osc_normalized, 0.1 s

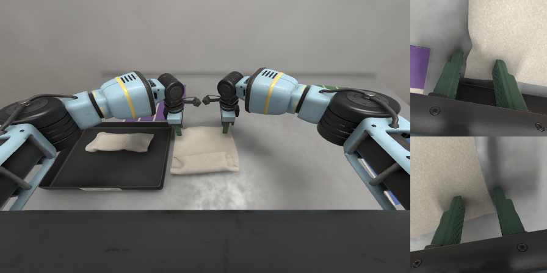R 581 -88 814, -4 -1 -100, 100 -1 -4, 36. L 568 111 815, -5 0 -100, -100 -2 5, 36. Base. Head 0 55. Camera 181 0 1311, 57 0 -82, 0 -100 0

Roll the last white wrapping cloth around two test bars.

[0.000, 0.001, -0.006, 0.000, 0.000, 0.000, 0.35, 0.000, 0.000, -0.013, 0.000, 0.000, 0.000, 0.34, 0.000, 0.000, 0.000, 0.000, 0.000]
